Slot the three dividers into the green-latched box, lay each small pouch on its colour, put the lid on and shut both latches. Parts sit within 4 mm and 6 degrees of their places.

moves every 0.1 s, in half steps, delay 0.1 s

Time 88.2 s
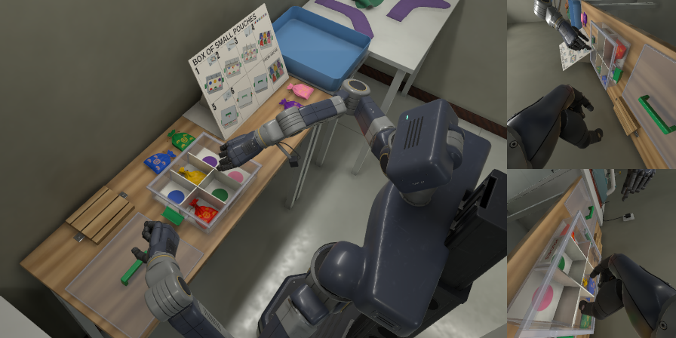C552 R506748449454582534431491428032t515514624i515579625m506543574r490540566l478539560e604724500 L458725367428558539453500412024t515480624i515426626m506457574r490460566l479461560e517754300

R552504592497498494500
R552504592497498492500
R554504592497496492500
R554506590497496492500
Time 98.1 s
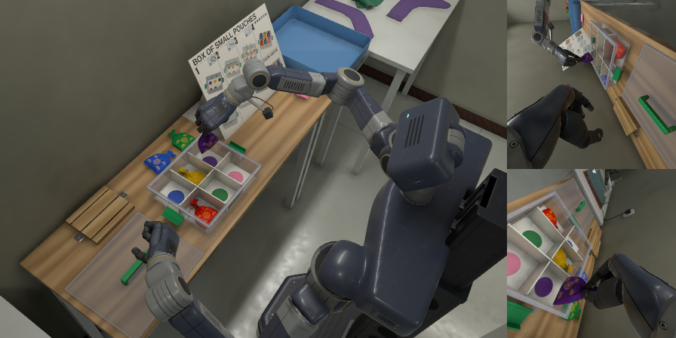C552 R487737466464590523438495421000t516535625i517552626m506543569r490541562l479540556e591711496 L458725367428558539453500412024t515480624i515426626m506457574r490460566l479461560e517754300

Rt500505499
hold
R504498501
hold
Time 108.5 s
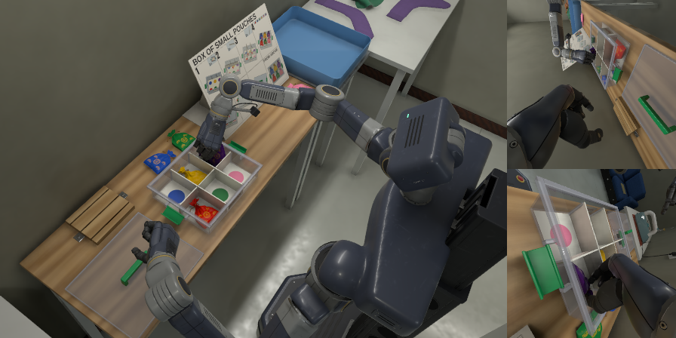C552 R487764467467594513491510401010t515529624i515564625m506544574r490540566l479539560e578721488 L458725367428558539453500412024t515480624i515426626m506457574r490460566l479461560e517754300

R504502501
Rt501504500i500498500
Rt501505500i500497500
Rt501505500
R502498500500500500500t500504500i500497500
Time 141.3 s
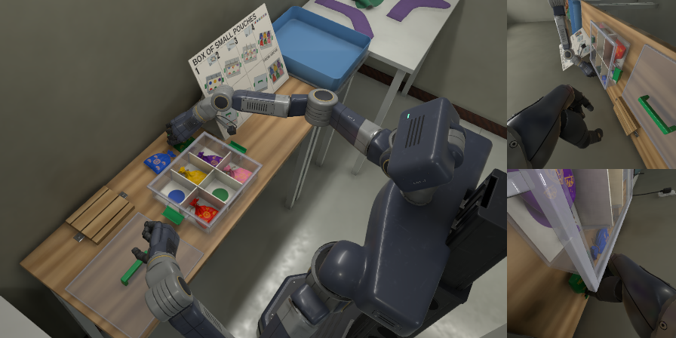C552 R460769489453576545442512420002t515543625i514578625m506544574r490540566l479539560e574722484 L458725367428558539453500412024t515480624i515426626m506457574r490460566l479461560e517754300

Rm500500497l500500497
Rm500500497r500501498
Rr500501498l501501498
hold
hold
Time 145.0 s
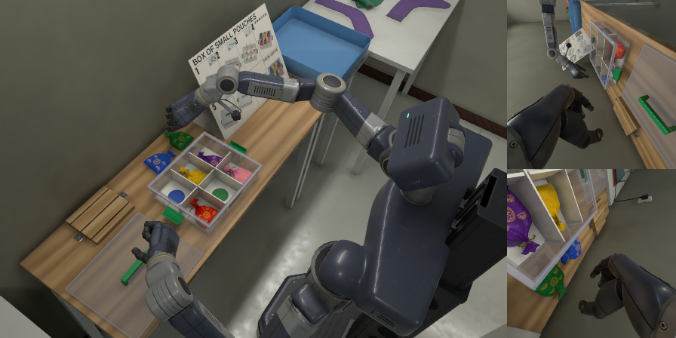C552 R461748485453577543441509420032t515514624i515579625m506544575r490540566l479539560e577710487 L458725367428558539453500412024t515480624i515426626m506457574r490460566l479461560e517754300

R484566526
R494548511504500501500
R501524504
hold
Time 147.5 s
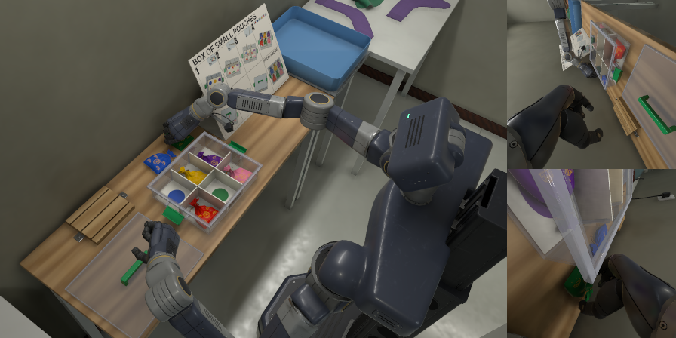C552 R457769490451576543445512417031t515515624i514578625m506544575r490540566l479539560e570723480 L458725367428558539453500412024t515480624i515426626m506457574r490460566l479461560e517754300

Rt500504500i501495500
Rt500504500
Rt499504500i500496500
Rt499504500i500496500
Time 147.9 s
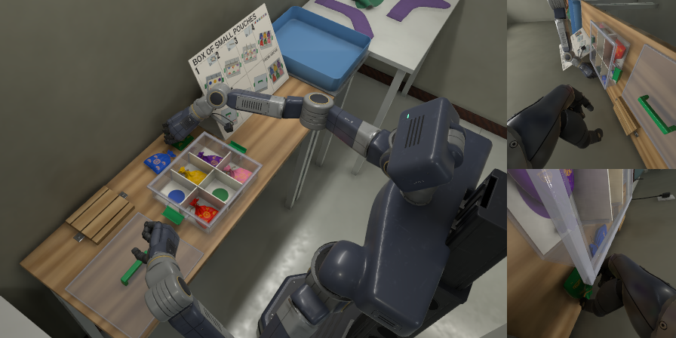C552 R457769490451576543446512417024t515521625i515575625m506544574r490540566l479539560e570723480 L458725367428558539453500412024t515480624i515426626m506457574r490460566l479461560e517754300

Rt500504500i501495500
Rt500505500i501495500
Rt500505500i501495500
Rt500505500i501495500
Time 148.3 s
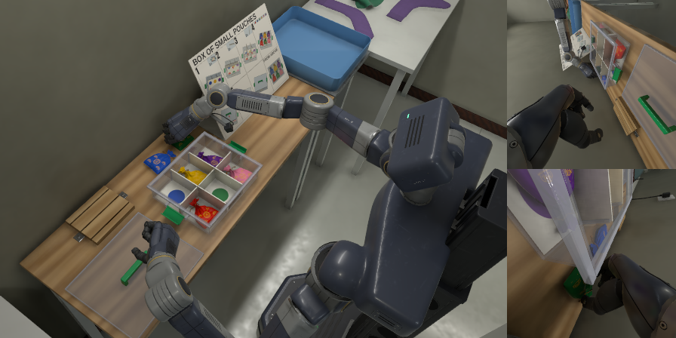C552 R457769490451576543445512417018t515525625i514573625m506544574r490540566l479539560e570723480 L458725367428558539453500412024t515480624i515426626m506457574r490460566l479461560e517754300

Rt500505500i500494500
Rt500505500
Rt500505500i500493500
R506502503t500505500i501493500
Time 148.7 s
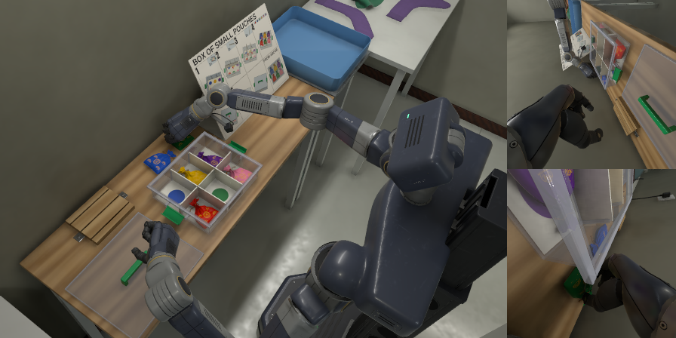C552 R457769490451576543445512417011t515530625i514570626m506544574r490540566l479539560e570723480 L458725367428558539453500412024t515480624i515426626m506457574r490460566l479461560e517754300

Rt500506500i501492500
Rt500506499i501491499
Rt501507499i502490499
Rt501506499i501491499
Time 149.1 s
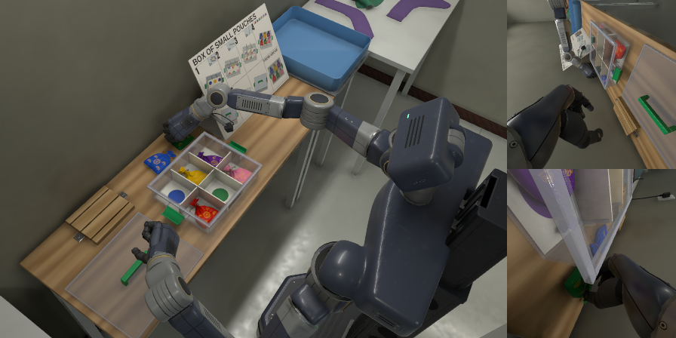C552 R457769490451576543445512417004t514535625i515565626m506544574r490540566l479539560e570723481 L458725367428558539453500412024t515480624i515426626m506457574r490460566l479461560e517754300

Ri501492500
Rt501505499i501492499
Rt501505500i502491499
Rt501506500i502490498
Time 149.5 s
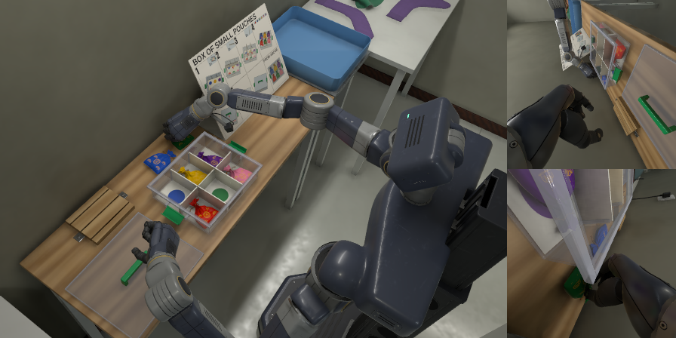C552 R457769490451576543445512417000t514539625i515559627m506544574r490540566l479539560e570723481 L458725367428558539453500412024t515480624i515426626m506457574r490460566l479461560e517754300

Rt501507500
Rt501505498i501492498
Rt501508497i501491497m500500498r500500498l500500498
Rt501510497i501489497m500500497
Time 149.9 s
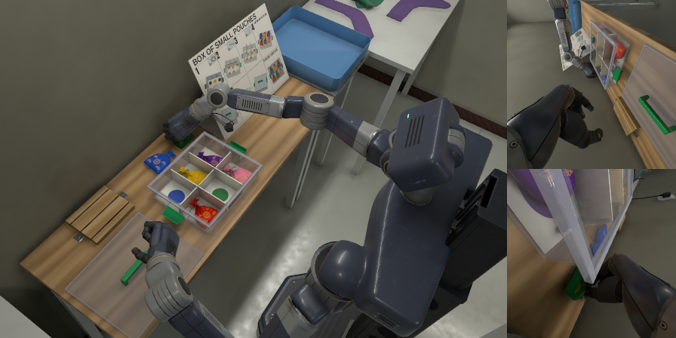C552 R457769490451576543445512417000t514539626i516556627m506544574r490540566l479539560e570723481 L458725367428558539453500412024t515480624i515426626m506457574r490460566l479461560e517754300

Rt502510498m500500497r500500497l500500497
Rm500500497r500501498
Rr500501498l501501498
Rm500500498
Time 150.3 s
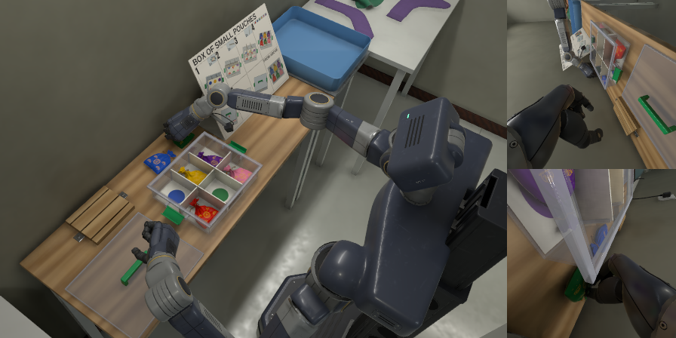C552 R457769490451576543445512417000t512539626i516555626m506544571r490540563l478539557e570723481 L458725367428558539453500412024t515480624i515426626m506457574r490460566l479461560e517754300

hold
R504500501
R504492501
R504482503
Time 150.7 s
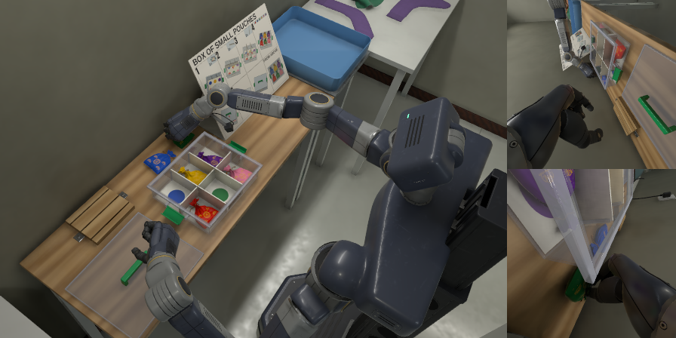C552 R457769490451576543445512417000t512539626i516555627m506544569r490541562l479540556e570723481 L458725367428558539453500412024t515480624i515426626m506457574r490460566l479461560e517754300

R504472501
R504466499
R506454497
R509444495
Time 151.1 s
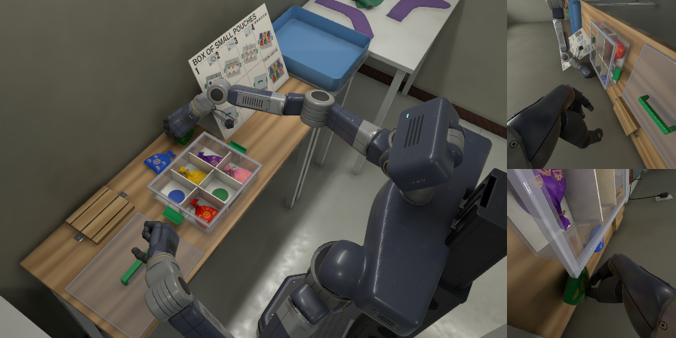C552 R457764490451576543445512417000t512539626i516555626m506544569r490541562l479540556e571720481 L458725367428558539453500412024t515480624i515426626m506457574r490460566l479461560e517754300

R509438495e501464506
R509434491498502502500
R519430478495502503500
R529428466494502503500
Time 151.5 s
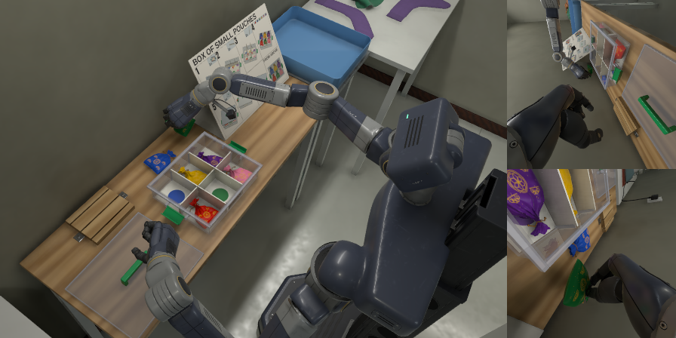C552 R459752489451576543445512417000t512539626i516555626m506544569r490541562l479540556e572713483 L458725367428558539453500412024t515480624i515426626m506457574r490460566l479461560e517754300

R541436453495504503500
R547448440495504503500e539464528
R551460434495502503500e541466526
R554470431494502503500e537470521
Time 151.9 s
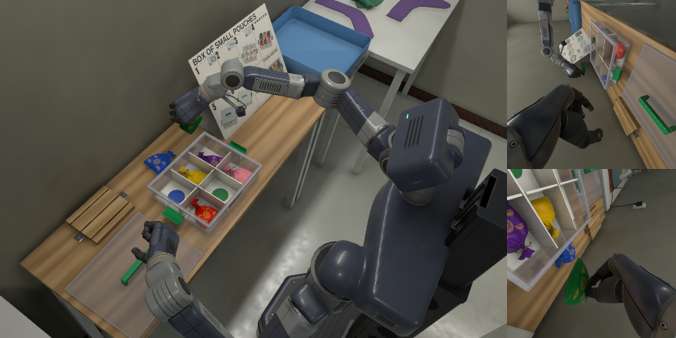C552 R466738478450576542443507418000t512540626i516555626m506544569r490541562l479540556e580706490 L458725367428558539453500412024t515480624i515426626m506457574r490460566l479461560e517754300

R554478429494502503500e534472517
R554484427496502501500
R556488427496504501500
R556494427494504503500e522472505
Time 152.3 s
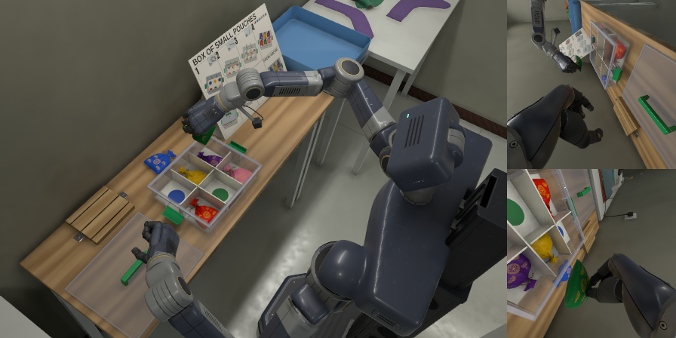C552 R477733463449576540441503419000t511540626i516554626m506544569r490541562l479540556e588699494 L458725367428558539453500412024t515480624i515426626m506457574r490460566l479461560e517754300

R556498427494502503500e520472503
R556500427494502503500e514476500
R556506427495502503500e508482499
R552514432495504503500e501486496
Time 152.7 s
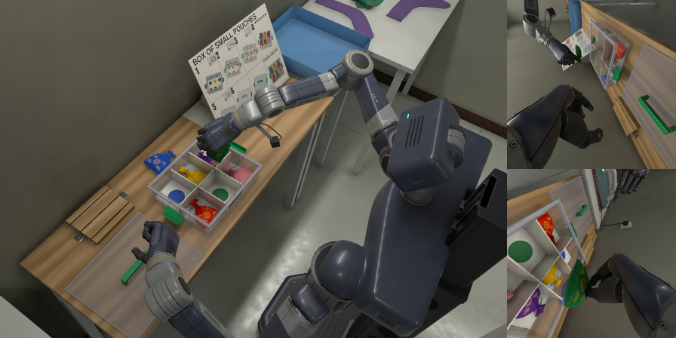C552 R489732446448577538439498420000t511539626i516554626m506544569r490541562l479540556e593693494 L458725367428558539453500412024t515480624i515426626m506457574r490460566l479461560e517754300

R539518449e496496497
R527518465496502501500e494506499
R515512482e496506501
R507504495
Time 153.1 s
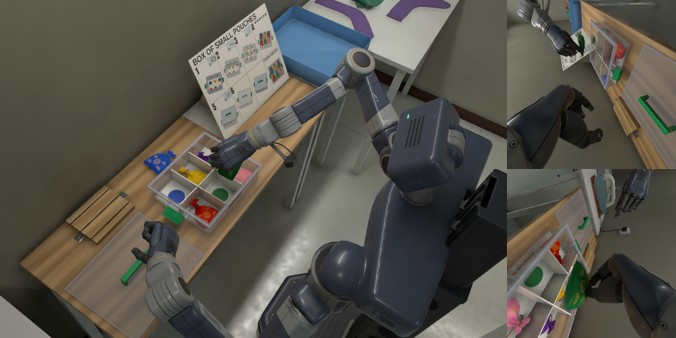C552 R497736435447576537438495422000t511539626i516554626m506544569r490541562l479540556e593692494 L458725367428558539453500412024t515480624i515426626m506457574r490460566l479461560e517754300

hold
hold
hold
hold
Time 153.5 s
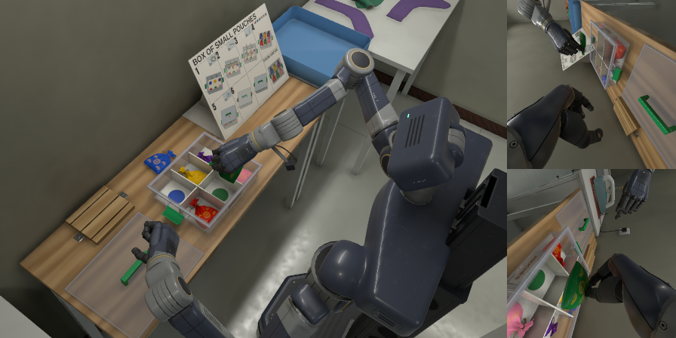C552 R498737434447577537438495422000t511539626i516554626m506544569r490541562l479540556e592692494 L458725367428558539453500412024t515480624i515426626m506457574r490460566l479461560e517754300

hold
hold
hold
hold
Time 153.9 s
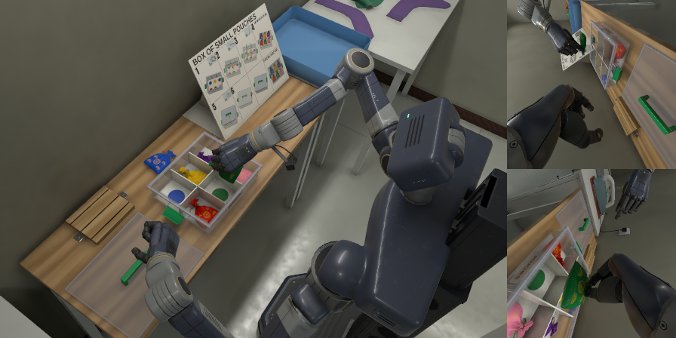C552 R498737434447577537438495422000t512539626i516554626m506544569r490541562l479540556e592692494 L458725367428558539453500412024t515480624i515426626m506457574r490460566l479461560e517754300

hold
hold
hold
hold
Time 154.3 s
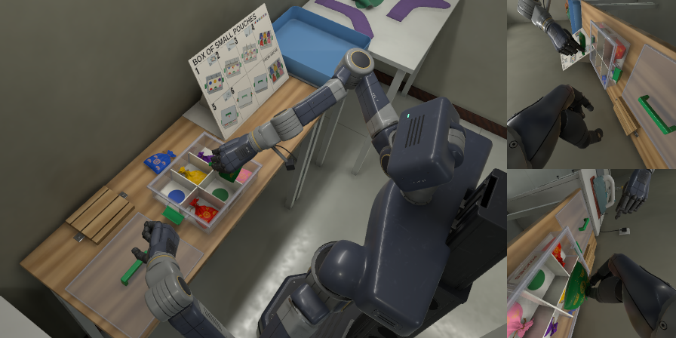C552 R498737434447577537438495422000t512539626i516554626m506544569r490541562l479540556e592692494 L458725367428558539453500412024t515480624i515426626m506457574r490460566l479461560e517754300

hold
hold
hold
hold
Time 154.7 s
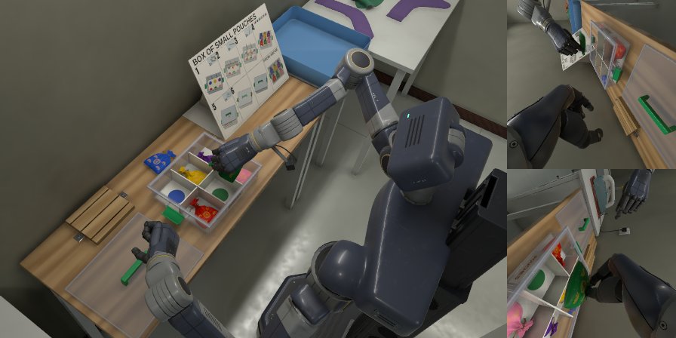C552 R498737434447577537438495422000t512539626i516554626m506544569r490541562l479540556e592692494 L458725367428558539453500412024t515480624i515426626m506457574r490460566l479461560e517754300

hold
hold
hold
hold
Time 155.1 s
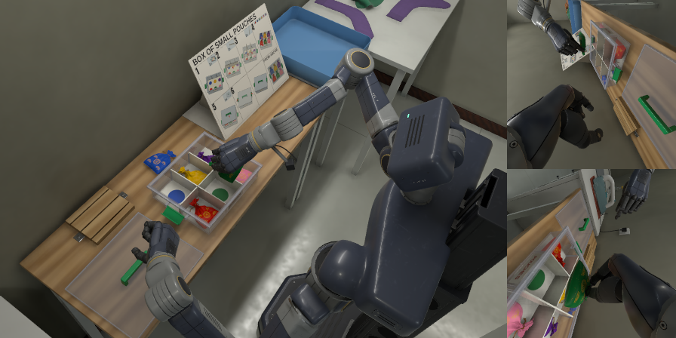C552 R498737434447577537438495422000t512539626i516554626m506544569r490541562l479540556e592692494 L458725367428558539453500412024t515480624i515426626m506457574r490460566l479461560e517754300

hold
hold
hold
hold
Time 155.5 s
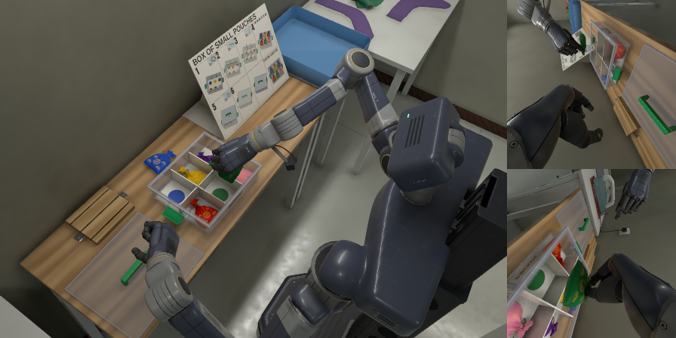C552 R498737434447577537438495422000t513539626i516554626m506544569r490541562l479540556e592692494 L458725367428558539453500412024t515480624i515426626m506457574r490460566l479461560e517754300

hold
R502514500494506501500
R500530500487512504500
R498542500483516506500
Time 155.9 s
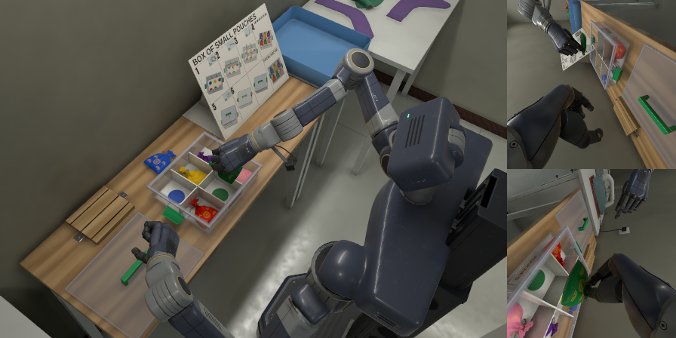C552 R498738434448577536436493423000t513539626i516554626m506544569r490541562l479540556e592693494 L458725367428558539453500412024t515480624i515426626m506457574r490460566l479461560e517754300

R496546501481518505500
R498548500483516506500e492562503
R500546500487514504500
R502544500494508503500
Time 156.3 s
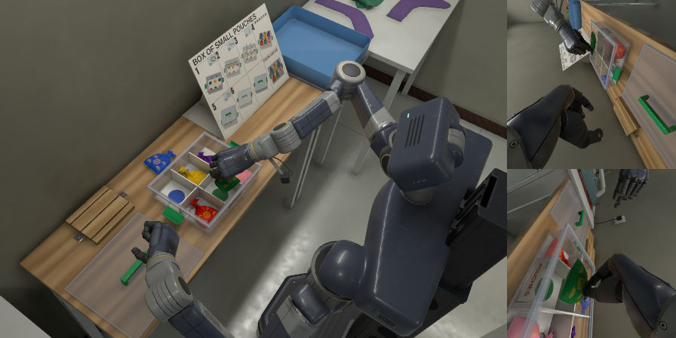C552 R497748434449580533428481433000t514538626i516554626m506544569r490541562l479540556e591706496 L458725367428558539453500412024t515480624i515426626m506457574r490460566l479461560e517753300

R502544500
R502542500
R502538500
R504528501
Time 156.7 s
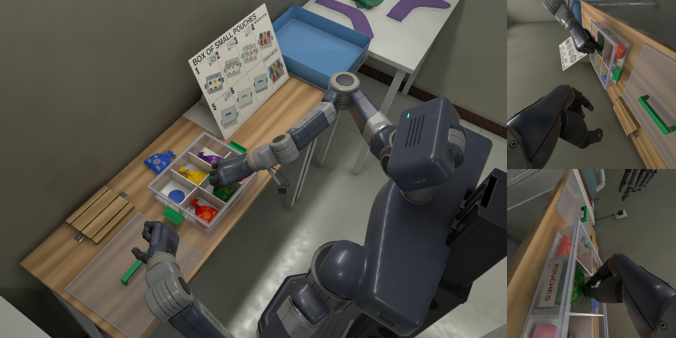C552 R497758434449580532426478436000t514538626i516554626m506544569r490541562l479540556e591716496 L458725367428558539453500412024t515480624i515426626m506457574r490460566l479461560e517754300

R504522503
R504512501t502506498i501495498m500500501r500500501l500500501
R502502500t502499498i500502499m500500503r500500502l500500502
Rt502494498i499510500m500500505r500499503l500499503
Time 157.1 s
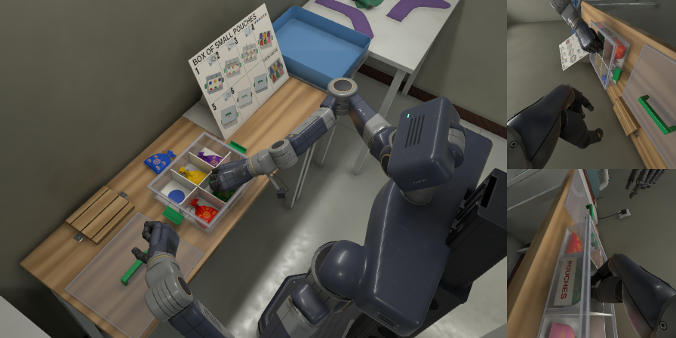C552 R497763434449580532426478436000t513538626i516554626m506544569r490541562l479540556e591720496 L458725367428558539453500412024t515480624i515426626m506457574r490460566l479461560e517754300

Rt501493498i499508499r500499503
Ri499507499r500500502
Rt500497500i500502500r500500501l500500501
hold
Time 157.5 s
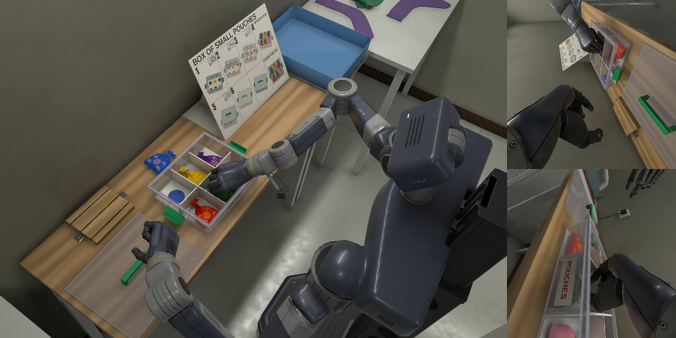C552 R497763434449580532426478436006t515532624i515562625m506544574r490540565l479539559e591720496 L458725367428558539453500412024t515480624i515426626m506457574r490460566l479461560e517754300

hold
Ri500499500
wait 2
R502488500t500497500i499503500e496484499 L520488505t500499500i500501500
R502476500t500496500i499504500 L541478512
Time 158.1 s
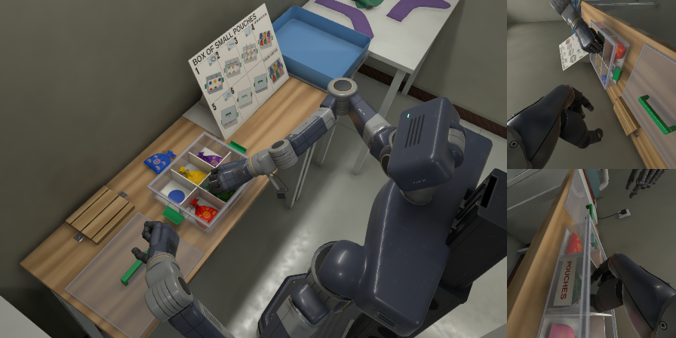C552 R497763434449580532426478436007t515531624i516562626m506544574r490540566l479539559e591720496 L458725367428558539453500412024t515480624i515426626m506457574r490460566l479461560e517754300

R504464501t500495500i500505500 L566476519
R504454501t500501500i500498500 L586480524
R502440500t501505499i501494499m500500499r500500499l500500499 L597484527
R502428500t500504500i500496500m500499500r500500501l501500500e500438498 L601488530e505498493
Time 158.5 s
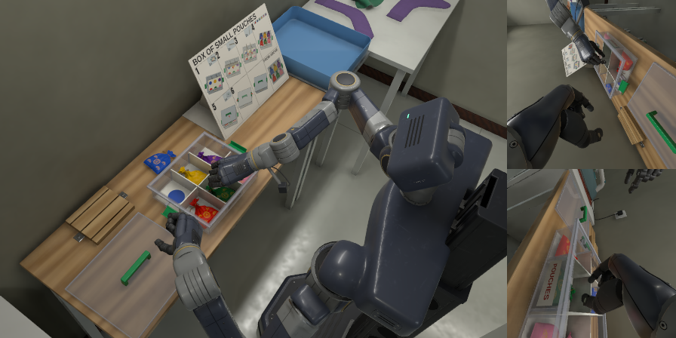C552 R497754434449580532426478436011t515528624i515565626m506544574r490540566l479539559e591714496 L473721371428558538453500412023t515480624i515427626m506457574r490460566l479461560e518754299

R502418500t500503499i500497499m500500499r499500500 L601492530e503494492
R502416500t500502500i500498500m500500498r500500498l500500499 L601494528500502500500e497490494
R502436500t500499500i500499500m499500500r499500500l500500501 L597498527e492488497
R502460500t500501500i500498500m500500499r500500499l500500499 L589504526e490486497
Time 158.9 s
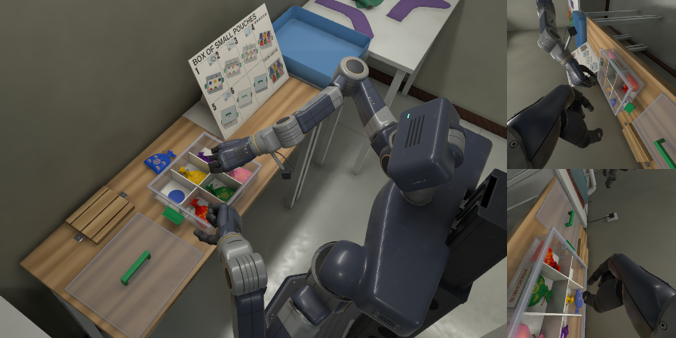C552 R497737434449580532426478436005t515532624i516560625m507544573r490540565l479539559e591700495 L495719378428557538453500412023t515480624i515427626m506457574r490460566l479461560e518753298

R502480500t500499501i500502500m500500502r500500501l500500501 L566508521
R502492500 L544512514
Rr500500501 L523508507
L508502501
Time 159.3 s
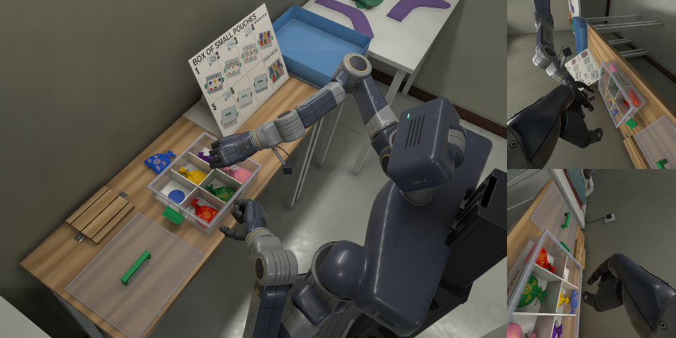C552 R497733434449580532426478436006t515531625i516562625m506544574r490540566l478539559e592697495 L508721382428557539453500412023t515480624i515427626m506457574r490460566l479461560e517751297

hold
hold
hold
hold
B500506500
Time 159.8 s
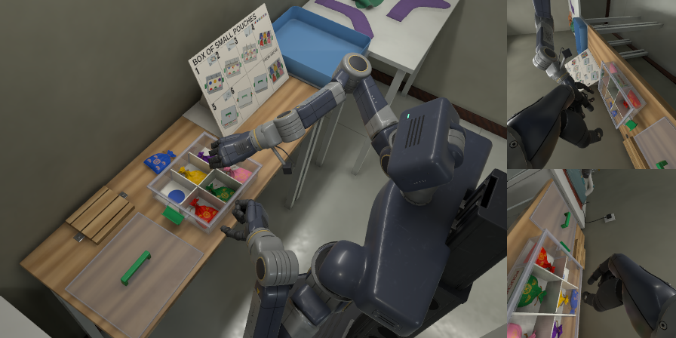C552 R497733434449580532426478436007t515531625i516562625m506544575r490540566l478539560e592697495 L508721381428558539452500412023t515480624i515427626m506457574r490460566l479461560e517751297

B500516500
B500528500
B500538500
B500548500
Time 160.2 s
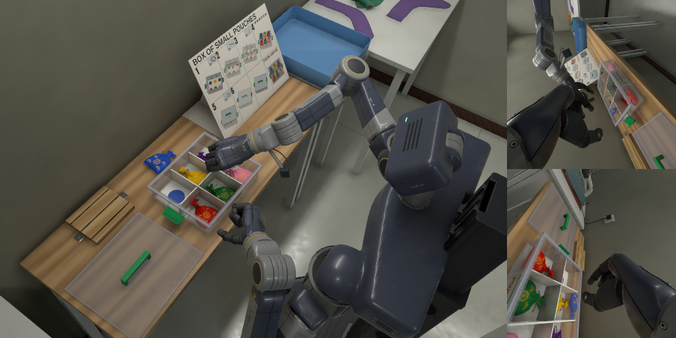C552 R494733430449580532426478436007t515531625i516562625m506544575r490540566l478539560e589697490 L505721377428557539452499412023t515480624i515427626m506457574r490460566l479461560e514751292

B500555501
B500560501
B500562500
B500563500
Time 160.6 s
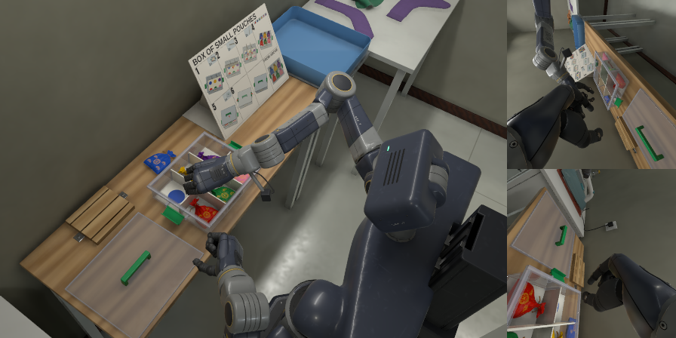C552 R480734409449580532426478436007t515531625i516562625m506544575r490540566l478539560e575697470 L491721357428558539453500412023t515480624i515427626m506457574r490460566l479461560e501751273

B500562500
B500559500
B500554501
B500546501
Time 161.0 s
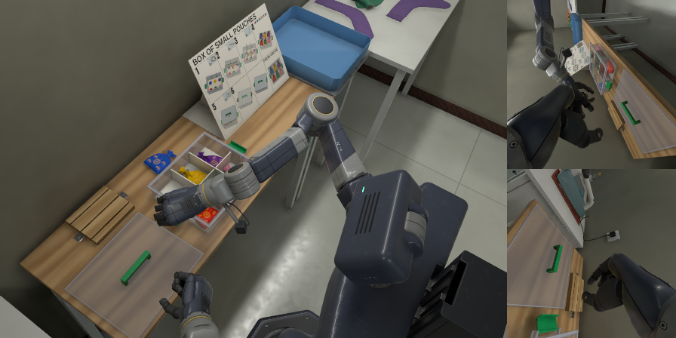C552 R465734386449580532426479436007t515531625i516562625m506544575r490540566l478539560e561697448 L476721334428558539453500412023t515480624i515427626m506457574r490460566l479461560e486751250

B500537500
B500526500
B500515500
hold
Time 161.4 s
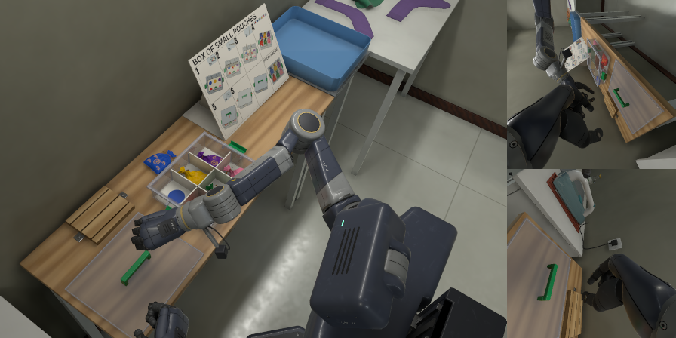C552 R456734372449580532426479436007t515531625i516562625m506544575r490540566l478539560e551697434 L467722320428558539453500412023t515480624i515427626m506457574r490460566l479461560e477751236

hold
hold
hold
hold
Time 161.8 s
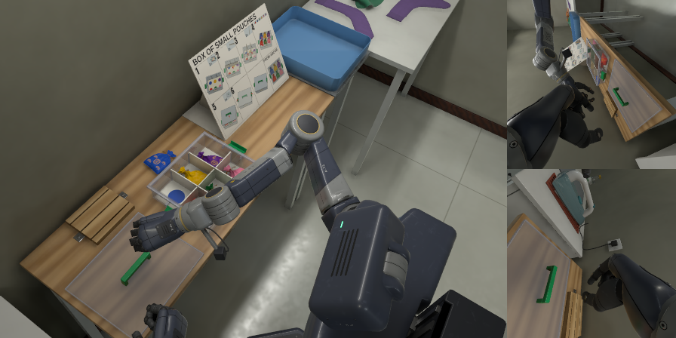C552 R456733372449580532426478436007t515531625i516562625m506544575r490540566l478539560e551697433 L467721320428557539453500412023t515480624i515427626m506457574r490460566l479461560e476751235

R500494516502508500500t499494500i499507500 L498492516t500501500i500499500
R501490536502516498500t499485500i499515500 L497484538
R502492561502526498500t500484500i500516500 L491486563
R500496575504532499500i500511500 L487492581
